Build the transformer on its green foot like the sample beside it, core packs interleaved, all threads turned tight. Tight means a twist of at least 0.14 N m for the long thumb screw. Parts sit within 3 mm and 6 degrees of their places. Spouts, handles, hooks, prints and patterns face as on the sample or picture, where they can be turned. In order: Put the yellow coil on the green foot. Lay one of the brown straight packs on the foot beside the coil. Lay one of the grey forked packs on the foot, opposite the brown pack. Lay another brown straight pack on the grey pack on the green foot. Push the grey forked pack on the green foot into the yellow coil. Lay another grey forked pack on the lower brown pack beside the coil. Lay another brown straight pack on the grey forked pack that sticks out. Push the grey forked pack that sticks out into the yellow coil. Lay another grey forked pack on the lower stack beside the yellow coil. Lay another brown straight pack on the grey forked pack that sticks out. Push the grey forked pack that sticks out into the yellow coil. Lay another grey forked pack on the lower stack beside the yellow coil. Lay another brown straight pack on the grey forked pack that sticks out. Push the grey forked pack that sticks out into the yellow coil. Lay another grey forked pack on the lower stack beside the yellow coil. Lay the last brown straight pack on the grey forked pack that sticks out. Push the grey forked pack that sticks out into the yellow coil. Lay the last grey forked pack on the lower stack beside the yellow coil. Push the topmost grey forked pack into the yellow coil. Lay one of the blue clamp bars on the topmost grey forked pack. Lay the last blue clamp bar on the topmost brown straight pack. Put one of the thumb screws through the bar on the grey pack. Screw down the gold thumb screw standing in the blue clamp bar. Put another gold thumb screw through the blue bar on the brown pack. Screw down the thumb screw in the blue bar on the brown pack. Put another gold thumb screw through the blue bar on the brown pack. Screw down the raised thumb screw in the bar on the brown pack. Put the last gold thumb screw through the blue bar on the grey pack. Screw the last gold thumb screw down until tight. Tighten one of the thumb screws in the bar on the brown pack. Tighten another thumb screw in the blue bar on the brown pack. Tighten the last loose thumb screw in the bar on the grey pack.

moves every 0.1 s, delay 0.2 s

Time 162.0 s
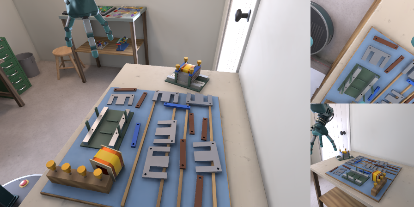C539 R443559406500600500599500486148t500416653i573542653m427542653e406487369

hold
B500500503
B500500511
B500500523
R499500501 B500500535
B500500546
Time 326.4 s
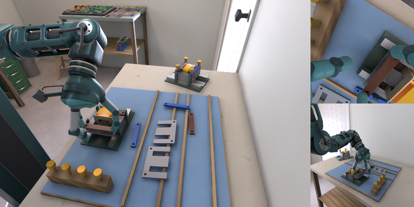C539 R454591334496598482522519596075t500475648i547527653m449529652e395532359

hold
hold
hold
hold
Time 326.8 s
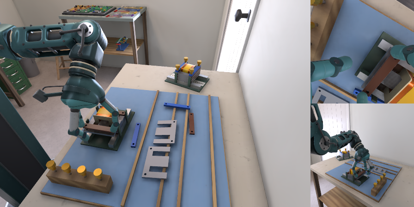C539 R454591334496598482522519596075t500475648i547527653m449529652e394532359

hold
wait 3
R500499501498500500500
R501499502495501500500
R501500503495504500500
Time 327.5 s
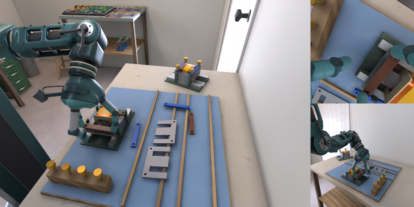C539 R454591334496598482522519596075t500475648i547527653m449529652e394532359

R501501504496506501500
R502502505
R501502505
R499501504
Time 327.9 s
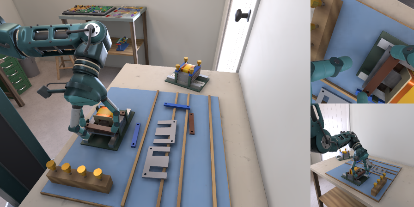C539 R454591335494597476526525593075t500475648i547527653m449529652e397531360

hold
R499499501501497500500
R501499502501495500500
R502500502500496500500
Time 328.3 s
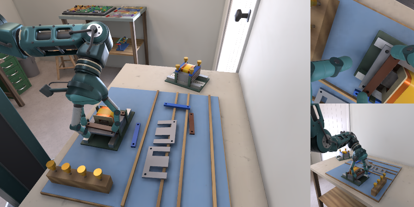C539 R454592337494597476527525593075t500475648i547527653m449529652e398531360

hold
R501501500
hold
hold
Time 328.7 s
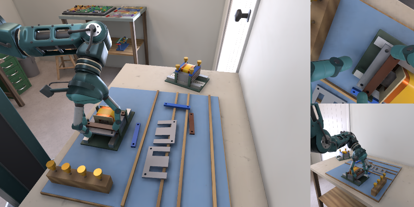C539 R455592337495597476522525594075t500475648i547527653m449529652e397531360

hold
Rt500498500i469482492m532482494
Rt500487503i481489497m521488498
Rt500472505i498499500m505497500
Rt500467504i506504500m498501500
Ri507504500m497502500
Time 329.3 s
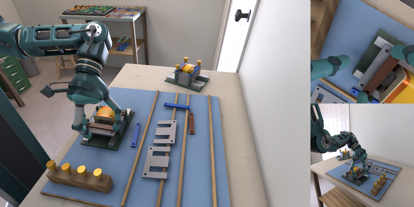C539 R455592337495597476522525594080t500468650i547527652m449529652e397531360

Rt500488500i508504500
Ri503502500
hold
hold
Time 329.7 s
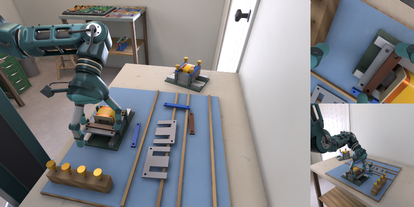C539 R455592337495597476522525594106t500439653i553531653m447531652e397531360

hold
R499495498507500498500t500496500i504502499m497502500
R499490497514500497500t500493500i508505499m494503500
R500490498523500495500i507504500
R502494502530499494500i503502500
R503499508534499493500
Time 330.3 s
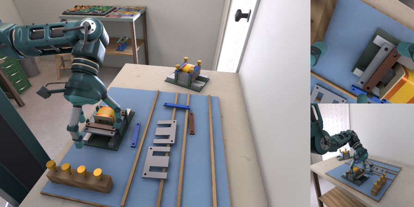C539 R455590337497599485523515596113t500435653i557533652m444532653e395532359

R505503516532500493500
R507505525524500494500
R508506531515500497500
R506504527507500499500
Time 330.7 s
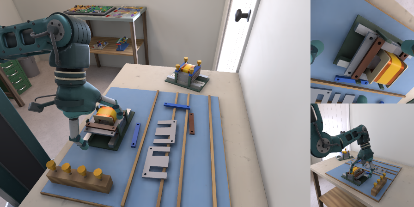C539 R456589341506596529522470593120t500432653i560535652m441534653e392532355

R504502519
R503500513
R502500511
R503500510t500501500
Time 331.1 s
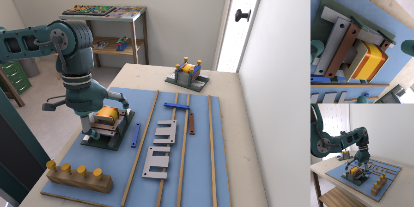C539 R459591352509590542521457588121t500431653i560535652m441534653e392532355

R502500510
R502499509t500502500
R501500507
hold
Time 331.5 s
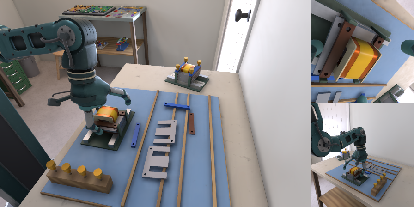C539 R460591356509591542521457588121t500431652i560535652m441534653e393532356

hold
Rt500502500
hold
R500498499t500501500i497498500m502499500
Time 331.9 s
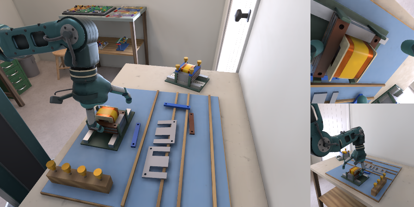C539 R460591358509591542521458588120t500431652i560535652m441534653e393532357

R499491493i495497500m504498500
R498483487498499500500t500500501
R502473487493496501500t500501500i499499500m501499500
R509469490488490502500t500508501i491495501m508495501
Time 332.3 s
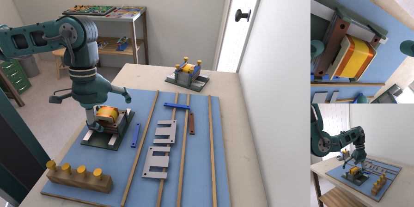C539 R460589357509590542521457588117t500432652i557533652m442533652e393532356

R527480494485478501500t500502500i498499500m502499500
R542497496484466500500t500504500
R550508497484459498500t500506500i493496500m508496500
R551511497484457496500t500515500i482490499m519489499
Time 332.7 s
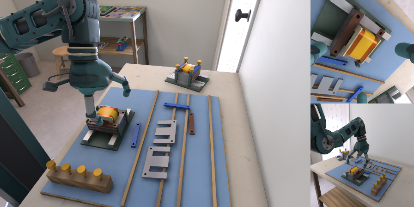C539 R464579352502596529507471595105t500437653i551530653m448530653e399530357

R550513496485457493500t500500499i500500501m501500500
R548515496486457490500i508504500m492505500
R547517496488457488500t500492500
R548519496490457486500t500497500
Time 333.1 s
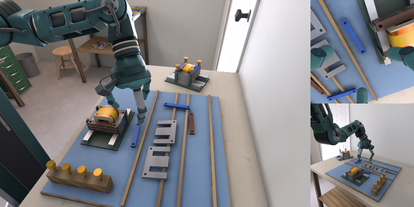C539 R485583350496600506450493586083t500446653i542524653m459524653e412526359

R547523495493459485500
R544525495495462485500
R531521495497473488500
R517515497499485492500
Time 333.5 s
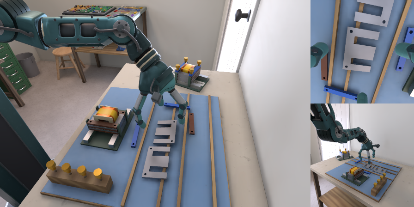C539 R505591348513599493410515541106t500438652i553531653m447531653e417524358

R505509499500494496500
hold
R499501500
hold
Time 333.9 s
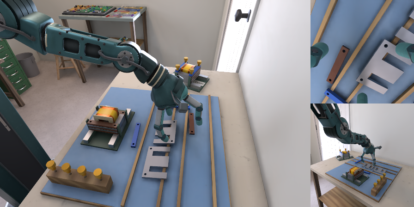C539 R514597346525597495405526516107t500438652i553531653m446531653e422521356

hold
R501504500
R501507500501500499500
R501507501
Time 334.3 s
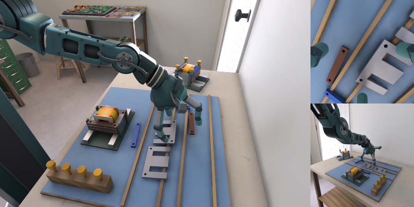C539 R514598346526596495405527516107t500438652i553531653m446531653e421521356

R501506500
R502504500
R501504500t500506500i498499500m502499500
R501503500t500512500i493496500m506496500
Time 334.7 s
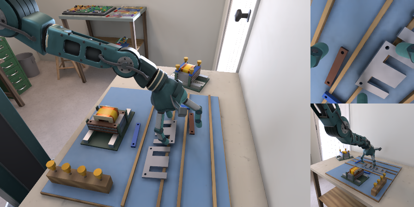C539 R514601347527596496405528516107t500438652i553531653m446531653e423520355

Rt500514500i490494500m509495500
R500501500t500508500i489494500m510494500
Ri489494500m510494500
Rt500503500i501500500m500500499
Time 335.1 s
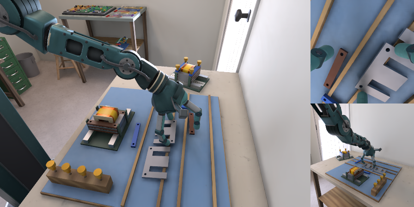C539 R515602346527596496405527516094t500448652i551529652m451528653e425519355

Rt500504500
Rt500499500i499500500
Rt500505499i491495500m508495500
Rt500513497i480488498m519489498
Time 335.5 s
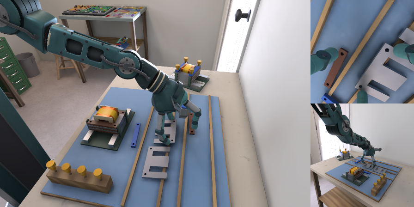C539 R515602347527596496405527516089t500454652i550529652m452528652e425519355

Rt500522495i469482494m530483494
Rt500520495i466480493m534481492
Rt500512497i466480493
R500500500t500504499i466480492
